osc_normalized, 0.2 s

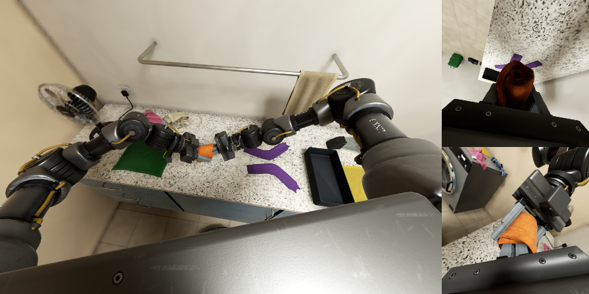R 458 2 518, 0 94 -35, 53 29 80, 4. L 459 -13 509, 0 -71 -71, 100 0 0, 48. Base. Head -10 55. Camera 121 -13 1039, 56 -10 -82, -17 -98 0

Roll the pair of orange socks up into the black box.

[0.000, -0.025, 0.006, 0.000, 0.000, 0.000, 0.98, 0.000, 0.000, 0.000, 0.000, 0.000, 0.000, 0.14, 0.000, 0.000, 0.000, 0.000, 0.000]
